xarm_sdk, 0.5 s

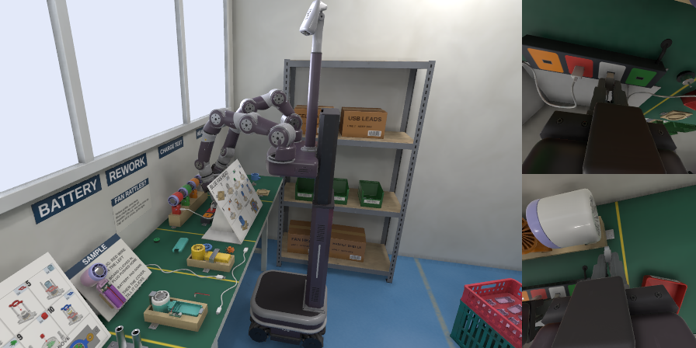R 497 -52 95, 44 0 -90, 0 -100 1, 11. L 415 106 60, -34 1 -94, -1 -100 -1, 15. Base. Camera -113 1504 744, 19 -92 -33, -98 -21 2
right.set_servo_cartesian([497.5, -52.2, 95.3, 179.5, -26.0, 0.4])
right.set_gripper_position(103)
left.set_servo_cartesian([414.9, 105.8, 59.6, -179.7, 19.6, -0.3])
left.set_gripper_position(137)
base.move(0.0, 0.0, 0.0)

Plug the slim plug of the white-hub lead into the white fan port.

right.set_servo_cartesian([497.3, -52.6, 95.4, 179.5, -26.0, 0.4])
right.set_gripper_position(3)
left.set_servo_cartesian([426.8, 105.2, 61.9, -180.0, 15.9, -0.4])
left.set_gripper_position(127)
base.move(-0.2, -0.1, 0.0)
